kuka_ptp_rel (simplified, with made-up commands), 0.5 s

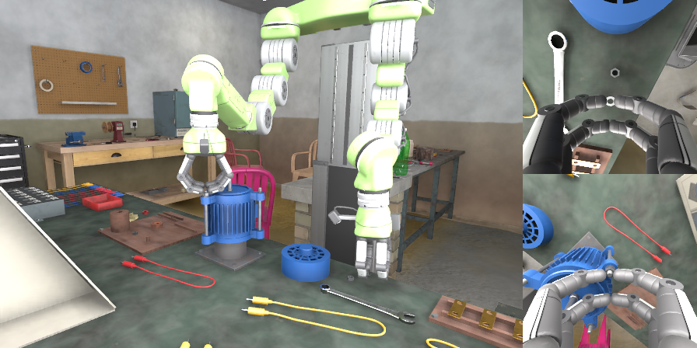R joints -21 41 6 66 104 162 166, 586 -15 172, -6 -7 -100, 78 -63 0, 9, tips 19 -12 131, 18 13 131, -18 8 130, -18 -7 130. L joints 17 -25 63 56 33 -115 36, 430 331 23, -2 9 -100, -97 -26 0, 8, tips 18 12 131, 18 -12 131, -18 -6 130, -18 6 130. Torso joints 803. Base. Camera 1076 573 356, -75 -64 -18, -65 76 1

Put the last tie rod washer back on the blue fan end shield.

R: PTP_REL {A1 -0.24, A2 -3.03, A3 5.39, A4 -2.47, A5 8.86, A6 -12.89, A7 -50.09}
R: GRIP(15.2)
R: SET_thumb({thumb_x 0.0, thumb_y -1.3, thumb_z -0.1})
R: SET_index({index_x 0.0, index_y 1.4, index_z -1.1})
R: SET_middle({middle_x 0.0, middle_y 5.5, middle_z 0.1})
R: SET_ring({ring_x 0.0, ring_y -8.4, ring_z 0.4})
L: PTP_REL {A1 -1.14, A2 -1.41, A3 20.29, A4 -8.37, A5 12.48, A6 -19.70, A7 27.13}
L: GRIP(0.0)
